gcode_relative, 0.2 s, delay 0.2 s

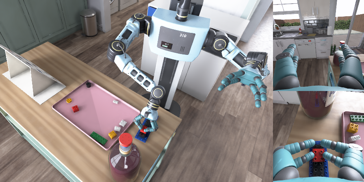R 589 -20 840, 64 -10 -76, -15 -99 1, 10, tips 19 -15 107, 19 12 107, -19 18 110, -19 -18 109. L 529 293 1214, 95 -30 -7, -30 -95 -6, 112, tips 19 66 131, 19 -66 131, -19 -66 131, -19 66 131. Base. Camera 1054 50 1660, -65 -17 -74, -32 94 6

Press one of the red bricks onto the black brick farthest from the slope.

T1 G91 G1 X0.1 Y0.4 Z-0.1 A0.0 B0.0 C0.0 S10.7
